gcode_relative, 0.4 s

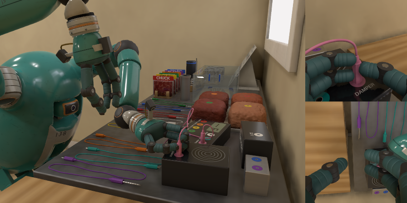R 527 -332 205, 20 7 -98, -4 100 6, 22, tips 0 -20 146, 12 19 147, -12 19 147. L 672 -253 93, 86 -51 -5, -52 -85 -7, 3, tips 0 12 129, 12 -8 130, -12 -9 131. Base. Camera 803 -780 346, -34 90 -26, 94 35 -1

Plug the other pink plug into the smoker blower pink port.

T1 G91 G1 X0.0 Y0.0 Z0.0 A0.0 B0.0 C0.0 S22.0
T2 G91 G1 X0.0 Y0.0 Z0.0 A0.0 B0.0 C0.0 S21.7
T2 M100 (thumb) 0.0 28.9 16.6
T2 M100 (index) 0.0 -27.2 10.9
T2 M100 (middle) 0.0 -28.8 11.1
